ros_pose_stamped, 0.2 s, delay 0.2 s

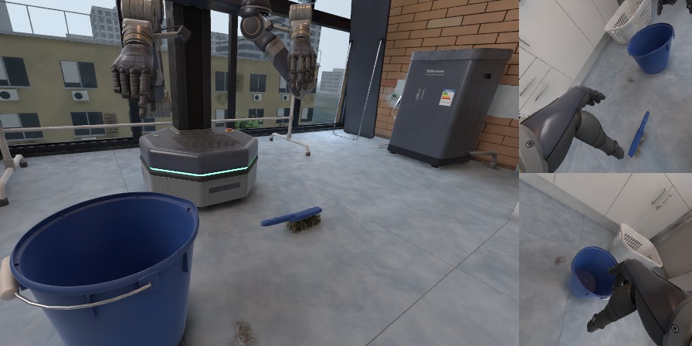R 454 -299 441, 3 2 -100, 93 -36 3, 71, tips 15 -12 123, 16 104 124, 6 44 82, -10 40 74, -22 38 77. L 449 128 507, 0 0 -100, -83 55 0, 96, tips 15 12 123, 21 -106 124, 4 -106 125, -13 -107 122, -28 -104 102. Camera 1068 -410 529, -76 53 -37, 55 83 6
right_pose: {position: {x: 0.4543, y: -0.2992, z: 0.4415}, orientation: {x: 0.826, y: 0.564, z: 0.018, w: 0.003}}
right_gripper: {position: 0.0713}
right_thumb: {thumb_x: 0.0150, thumb_y: -0.0122, thumb_z: 0.1230}
right_index: {index_x: 0.0159, index_y: 0.1041, index_z: 0.1243}
right_middle: {middle_x: 0.0058, middle_y: 0.0442, middle_z: 0.0816}
right_ring: {ring_x: -0.0101, ring_y: 0.0399, ring_z: 0.0745}
right_little: {little_x: -0.0216, little_y: 0.0384, little_z: 0.0769}
left_pose: {position: {x: 0.4486, y: 0.1283, z: 0.5068}, orientation: {x: 0.474, y: -0.881, z: 0.000, w: 0.001}}
left_gripper: {position: 0.0960}
left_thumb: {thumb_x: 0.0151, thumb_y: 0.0120, thumb_z: 0.1231}
left_index: {index_x: 0.0211, index_y: -0.1057, index_z: 0.1242}
left_middle: {middle_x: 0.0040, middle_y: -0.1062, middle_z: 0.1253}
left_ring: {ring_x: -0.0125, ring_y: -0.1069, ring_z: 0.1215}
left_little: {little_x: -0.0281, little_y: -0.1044, little_z: 0.1022}

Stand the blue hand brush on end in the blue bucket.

right_pose: {position: {x: 0.4549, y: -0.2940, z: 0.4389}, orientation: {x: 0.826, y: 0.564, z: 0.019, w: 0.003}}
right_gripper: {position: 0.0632}
right_thumb: {thumb_x: 0.0151, thumb_y: -0.0032, thumb_z: 0.1240}
right_index: {index_x: 0.0156, index_y: 0.0963, index_z: 0.1249}
right_middle: {middle_x: 0.0059, middle_y: 0.0439, middle_z: 0.0746}
right_ring: {ring_x: -0.0101, ring_y: 0.0406, ring_z: 0.0659}
right_little: {little_x: -0.0216, little_y: 0.0384, little_z: 0.0599}
left_pose: {position: {x: 0.4486, y: 0.1283, z: 0.5067}, orientation: {x: 0.474, y: -0.881, z: 0.000, w: 0.001}}
